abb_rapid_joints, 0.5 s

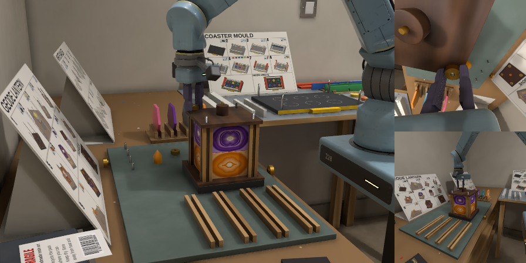R joints -26 37 -43 100 12 65 14, 570 -26 179, 0 0 -100, 87 50 0, 22. Torso joints 530. Base. Camera 806 905 406, -25 -92 -29, -97 26 0
MoveAbsJ [-26.1,36.8,-42.8,99.9,12.3,64.8,13.9], vmax, fine, tool0;
g_MoveTo 22.5;
Set_torso [529.6];
Set_base [0.0,0.0,0.0];

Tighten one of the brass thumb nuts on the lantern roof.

MoveAbsJ [-34.7,45.6,-62.0,99.9,24.1,74.6,62.2], vmax, fine, tool0;
g_MoveTo 16.9;
Set_torso [530.8];
Set_base [0.0,0.1,0.0];
